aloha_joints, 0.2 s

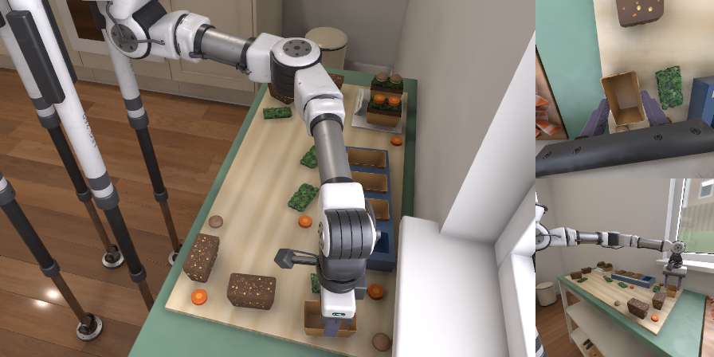R joints 17 89 97 68 88 83 96, 639 -495 859, 0 0 -100, 2 100 0, 53. Torso joints 653. Base. Camera 547 -846 1545, -3 70 -71, 100 4 0
[0.303, 1.561, 1.698, 1.183, 1.532, 1.445, 1.676, 0.48, 0.653, 0.000, 0.000, 0.000]

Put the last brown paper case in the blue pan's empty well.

[0.303, 1.562, 1.698, 1.183, 1.532, 1.445, 1.676, 0.46, 0.653, 0.000, 0.000, 0.000]
